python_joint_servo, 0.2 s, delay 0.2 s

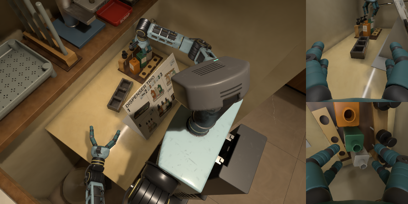R joints 37 52 -31 83 47 -90 29, 540 -438 180, 18 -17 -97, 94 -27 22, 59, tips 19 -38 131, 19 38 131, -19 38 131, -19 -38 131. L joints 5 58 -50 104 -4 31 123, 408 97 164, 44 -89 -7, -89 -43 -13, 112, tips 19 66 131, 19 -66 131, -19 -66 131, -19 66 131. Torso joints 808. Base. Camera 85 240 1099, 20 -40 -90, -85 -52 4
right.servo_j([0.647, 0.906, -0.535, 1.453, 0.816, -1.572, 0.500])
right.gripper.move(0.059)
right.move_thumb(0.019, -0.038, 0.131)
right.move_index(0.019, 0.038, 0.131)
right.move_middle(-0.019, 0.038, 0.131)
right.move_ring(-0.019, -0.038, 0.131)
left.servo_j([0.082, 1.013, -0.872, 1.819, -0.062, 0.532, 2.138])
left.gripper.move(0.112)
left.move_thumb(0.019, 0.066, 0.131)
left.move_index(0.019, -0.066, 0.131)
left.move_middle(-0.019, -0.066, 0.131)
left.move_ring(-0.019, 0.066, 0.131)
torso.move(0.808)
base.move(0.000, 0.000, 0.000)

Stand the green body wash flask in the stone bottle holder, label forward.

right.servo_j([0.690, 0.858, -0.578, 1.390, 0.767, -1.602, 0.495])
left.servo_j([0.082, 1.013, -0.872, 1.818, -0.062, 0.535, 2.138])
